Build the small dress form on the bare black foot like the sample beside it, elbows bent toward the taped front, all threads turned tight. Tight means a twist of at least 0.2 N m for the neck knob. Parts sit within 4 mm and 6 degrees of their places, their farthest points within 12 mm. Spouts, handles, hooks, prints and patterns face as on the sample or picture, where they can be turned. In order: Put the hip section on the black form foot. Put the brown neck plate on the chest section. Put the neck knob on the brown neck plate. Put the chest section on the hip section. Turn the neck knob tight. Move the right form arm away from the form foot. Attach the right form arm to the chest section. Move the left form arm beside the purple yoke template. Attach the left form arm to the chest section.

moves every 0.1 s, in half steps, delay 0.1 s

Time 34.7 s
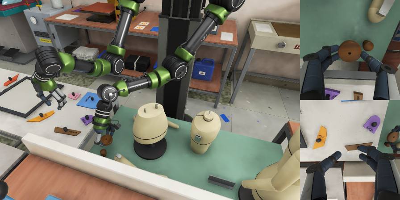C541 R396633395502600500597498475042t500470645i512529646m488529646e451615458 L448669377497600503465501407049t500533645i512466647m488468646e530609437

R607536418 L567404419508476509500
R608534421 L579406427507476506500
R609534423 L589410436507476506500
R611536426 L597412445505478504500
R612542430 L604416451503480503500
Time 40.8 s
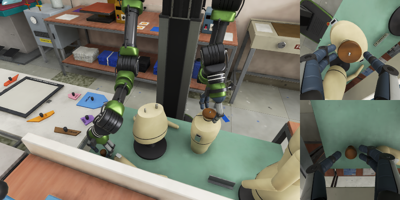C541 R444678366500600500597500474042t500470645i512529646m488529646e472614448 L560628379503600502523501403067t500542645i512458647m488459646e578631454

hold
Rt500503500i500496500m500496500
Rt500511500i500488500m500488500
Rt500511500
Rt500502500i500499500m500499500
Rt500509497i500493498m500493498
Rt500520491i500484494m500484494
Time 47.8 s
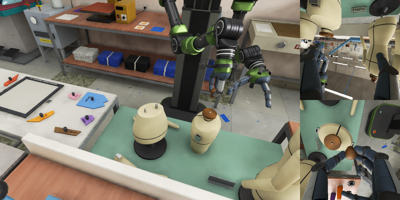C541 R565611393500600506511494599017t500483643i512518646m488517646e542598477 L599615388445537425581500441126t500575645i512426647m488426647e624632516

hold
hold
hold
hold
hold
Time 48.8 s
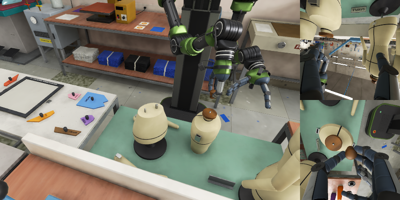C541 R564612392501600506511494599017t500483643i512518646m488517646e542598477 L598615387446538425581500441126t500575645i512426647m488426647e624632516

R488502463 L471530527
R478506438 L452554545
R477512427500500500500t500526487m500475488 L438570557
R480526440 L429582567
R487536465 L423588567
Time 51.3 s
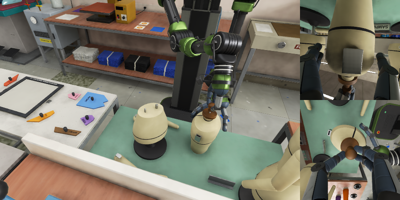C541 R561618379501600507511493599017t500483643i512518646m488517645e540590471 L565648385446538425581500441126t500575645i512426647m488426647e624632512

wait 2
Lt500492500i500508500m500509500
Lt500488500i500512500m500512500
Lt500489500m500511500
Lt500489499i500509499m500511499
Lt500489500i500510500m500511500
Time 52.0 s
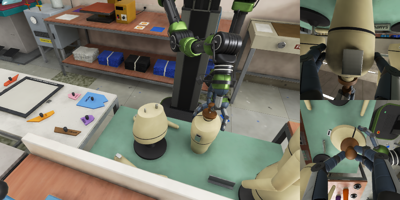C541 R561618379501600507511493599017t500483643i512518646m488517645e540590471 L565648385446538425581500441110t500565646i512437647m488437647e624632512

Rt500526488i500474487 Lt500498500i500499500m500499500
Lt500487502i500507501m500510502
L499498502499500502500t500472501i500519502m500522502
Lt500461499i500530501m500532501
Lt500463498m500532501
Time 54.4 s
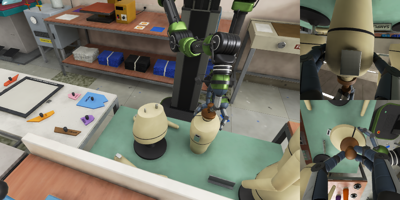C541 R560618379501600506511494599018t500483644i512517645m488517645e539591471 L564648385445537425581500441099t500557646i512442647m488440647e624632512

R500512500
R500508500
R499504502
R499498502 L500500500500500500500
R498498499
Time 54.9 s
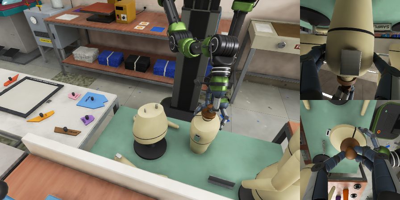C541 R560620379502600506511494599017t500483644i512517645m488517645e539592472 L564648385445537425581500441099t500557646i512441647m488440647e624632512

hold
hold
hold
L499500504
R499500504
R498502501
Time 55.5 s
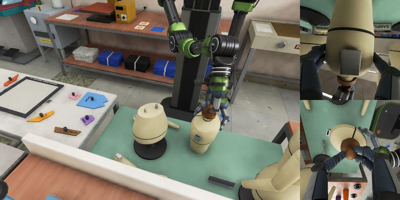C541 R560620379502600506511494599017t500483644i512517645m488517645e539592471 L564648385445537425581500441099t500557646i512442647m488440647e624632512

R498504501500518500500
R498504501501554502500
R497504503503590505500
R497504503504612507500
R497504503504620509500
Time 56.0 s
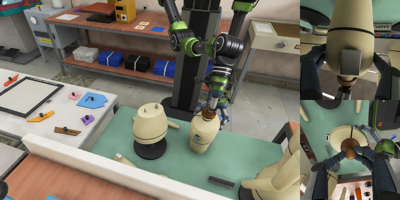C541 R559620379503600506541493591017t500483644i512517645m488517645e541590471 L564648385445537425581500441099t500557645i512442647m488440647e624632512

R499504504504624509500
R497500503502606509500
R499494502500570506500
R499490502
hold
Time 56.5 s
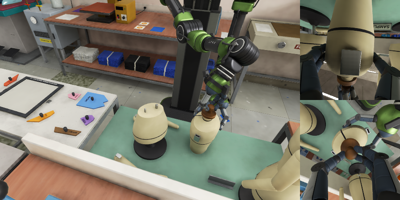C541 R559620379502600506590496542017t500483644i512517645m488517645e546576465 L564648385445537425580500441099t500557645i512442647m488440647e624632512

R499490504500504500500
hold
hold
hold
R499494502t500522490i500479491m500480491
R498496501t500509497i500492497m500492497
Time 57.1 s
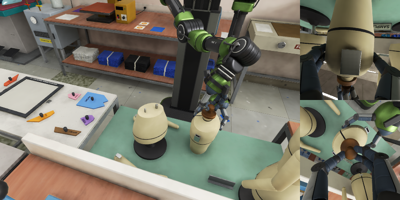C541 R559620379502600506592496540018t500482644i512517645m488517645e547575464 L564648385445537425580500441099t500557645i512442647m488440647e624632512

Rt500499500i500501500m500501500
Rt500498500i500502500m500502500
Rt500497500i500503500m500503500
R499498504t500496500i500503500m500503500
Rt500488500i500512500m500512500
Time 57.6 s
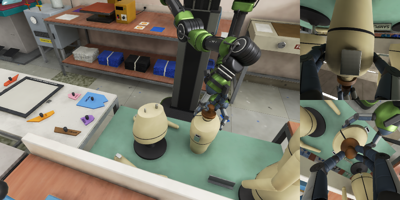C541 R559619379502600506592496540024t500479644i512521646m488520646e547574464 L564648385445537425581500441099t500557645i512442647m488440647e624632512

Rt500480501i500523500m500520501
Rt500480501m500520501
Ri500513501
Ri500505500m500507500
hold
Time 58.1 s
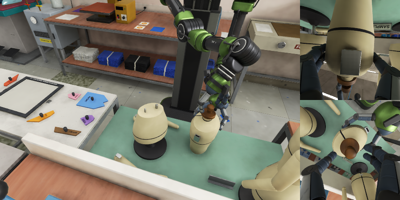C541 R559620379502600506592496540067t500457645i512542647m488541647e547574464 L564648385445537425580500441099t500557645i512442647m488440647e624632512

R499498504501478498500 L499502502
R499498504499442496500 L501508502
R499500504498406493500 L501510504502498499500
R498498501498386493500
R498498501496380493500
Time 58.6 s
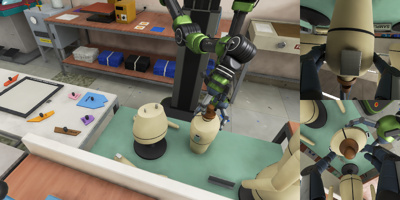C541 R560620379503600507573494568069t500456645i512543646m488542647e545581467 L564648385445537425581500441099t500557645i512442647m488440647e624632512

R496498501496378493500
R501500504493400494500
R507500512492436498500
R513502520491470502500
R516502523491492504500
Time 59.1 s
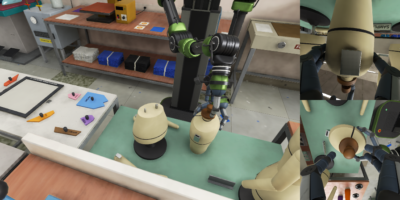C541 R560620380502600505513495599069t500456645i512543646m488542647e540593472 L564648385445537425581500441099t500557645i512442647m488440647e624632512

R509502526491498502500
R498500529
R482500532
R474500532
R472500532
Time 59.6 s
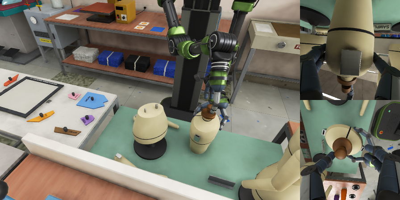C541 R560620385501600500510500599071t500455645i512543646m488542647e539599478 L564648385445537425581500441099t500557645i512442647m488440647e624632512

R477502535
R487502538t500504500 L501510502
R499502541t500506500
R512502537
R529502531502500501500t500508500
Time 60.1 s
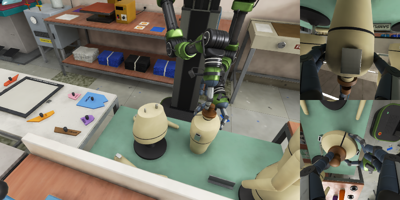C541 R557620392501600499511501599074t500452645i512543646m488542647e537605482 L564648385445537425581500441099t500558645i512442647m488441647e624632512

R539502517 L498510499501500498500
R546502501 Lt500459496i500529499m500533499
R538502484t500500501 L499510504
R525500470t500497501
R510500463t500494501
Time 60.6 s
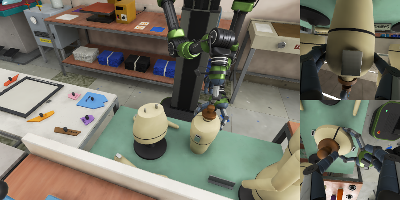C541 R564620394500600500511500599062t500464645i512543646m488542647e540605484 L564648385445536425581500441099t500558645i512443647m488441647e624632512

R495500461t500491501
R481502465t500488501
R466502472t500487500
R459502484t500488500 Lt500462497i500532499m500536499
R456502500t500493499
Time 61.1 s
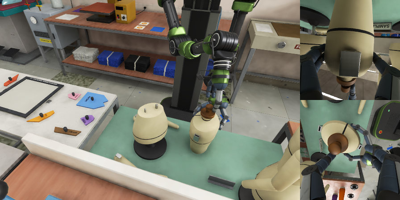C541 R563620387500600500510500600072t500454646i512543646m488542647e541601479 L564648385445537425581499441099t500556645i512441646m488439646e624632512

R464500517t500499499
R475498528
R488498536t500504500
R499500539t500506500
R514500537t500508500
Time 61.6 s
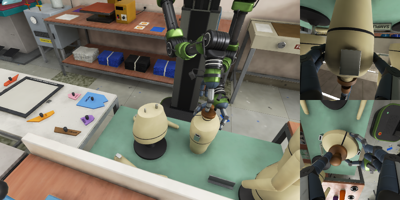C541 R557620390501600500511500599078t500448645i512543646m488542647e537604481 L564648385445537425581500441099t500556645i512441646m488439646e624632512

R529502531t500510501
R539502515t500510501
R544502500t500509501
R540502482 Lt500459497i500529500m500532500
R529502471t500499500
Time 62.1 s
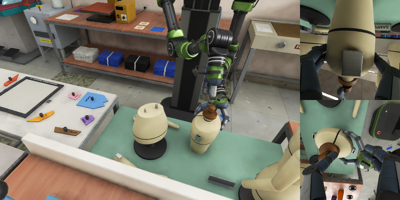C541 R562621394500600500512500599063t500462645i512543646m488542647e539606484 L564648385445536425581501442099t500559645i512443646m488442646e624632512

R513500462t500494500
R497502460t500491500
R481502463t500488500 L501510504
R466502472t500487500
R460500487t500488500 Lt500461497i500531500m500535500
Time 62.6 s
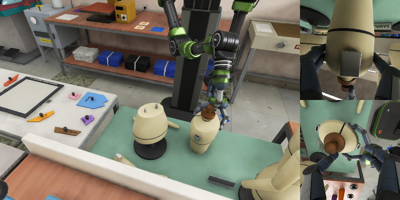C541 R564621388501600500510500600064t500461645i512543646m488542647e541601480 L564648385445536425581499441099t500556645i512441647m488440646e624632511

R456500502t500491500
R462500516t500497500
R473500528t500501501
R486500535t500504501
R499500539t500506501
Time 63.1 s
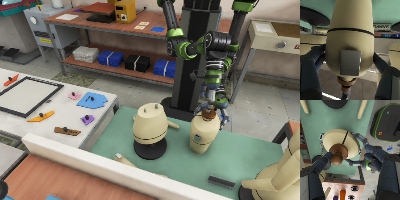C541 R557621389501600500511500599078t500447645i512543646m488542647e538603481 L564648385445537425581500441099t500557645i512441647m488440646e624632512

R512500537t500508500
R529500531t500510500
R540500522t500511500
R543500516t500509500
R537500510
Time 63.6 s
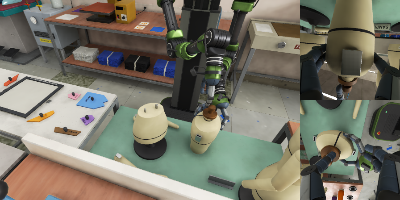C541 R560621395500600500512500599067t500459645i512543646m488542647e538607485 L564648385445536425581501441099t500558645i512443647m488441647e624632512

R521500506
Rt500497500
Rt500496500
hold
hold
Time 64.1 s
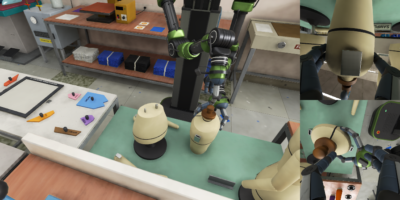C541 R564621396500600500511500599069t500457645i512543646m488542647e540606485 L564648385445536425581500441099t500558645i512443647m488441647e624632512

hold
R501500496
R502500492
R503498488
R504498487
R504498487
R504498487t500498500
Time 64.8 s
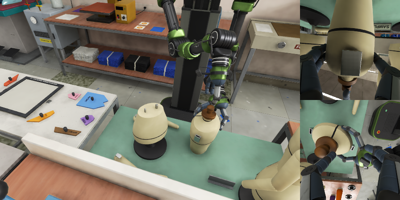C541 R565621394500600500511500599068t500458645i512543646m488542647e541605484 L564648385445536425581500441099t500558645i512442647m488441647e624632512

R504498485t500496500
R502500484t500495500
R501500484t500494500
R496500484t500493500
R494498486t500493500
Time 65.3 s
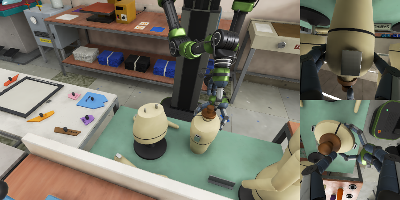C541 R566621392500600500510500599067t500459645i512543646m488542647e542603482 L564648385445536425581500441099t500558645i512442647m488441647e624632512

R490498485t500493500
R490500485499502502500
R490500485
R487500488
R486498490
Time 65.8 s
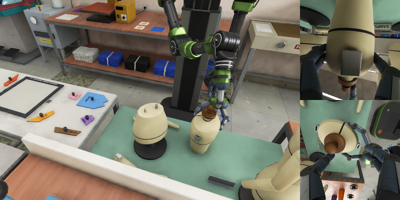C541 R566621388500600500510500599073t500453645i512543646m488542647e542601480 L564648385445536425581500441099t500558645i512443647m488441647e624632512

R484498491t500500501
R483498493t500502501
R483500493t500503500
R484500498t500504500
R484500499t500504500
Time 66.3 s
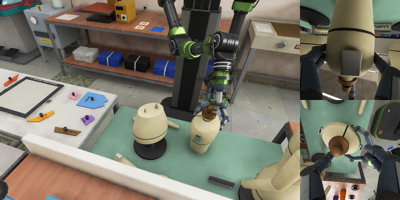C541 R563621386500600500511500599074t500452646i512543646m488542647e541600479 L564648385445536425581500441099t500558645i512442647m488441647e624632512

R482500503t500504500
R480500505t500504500
R482500505t500505500
R483500508
R487500511t500505500
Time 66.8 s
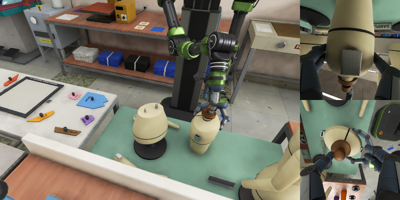C541 R560621386500600500511500599072t500454646i512543646m488542647e539601479 L564648385445536425581500441099t500558645i512442647m488441647e624632512

R489500516t500506500
R489500516
R491500516
R493502517t500506499
R497502518
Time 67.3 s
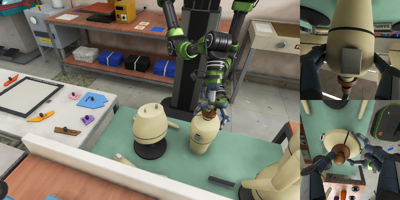C541 R557621388500600500511500599070t500455646i512543646m488542647e538602480 L564648385445536425581500441099t500558645i512443647m488441647e624632512

R501502519
R503500520
R503500520
R505500518
R510500517t500503500
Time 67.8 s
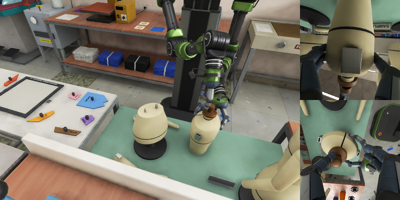C541 R557621391500600500512500599069t500457645i512543646m488542647e538604482 L564648385445536425581500441099t500558645i512443647m488441647e624632512

R513500514t500502501
R515500513
R515500513t500500501
R517500513
R518500509t500498500
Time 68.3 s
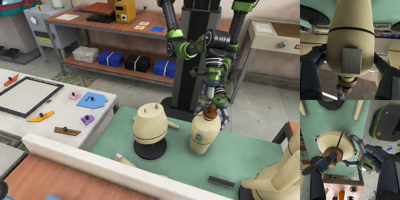C541 R558621393499600500512500599066t500459646i512543646m488542647e538606484 L565648385445536425581501441099t500558645i512443647m488441647e624632512

R520500504t500498500
R500500500500500500500t500498500 L500500500500500500500t500459496i500528499m500532499
R496500501500498500500t500498500
R495500503 L498500501t500459497i500529499
Rt500498500
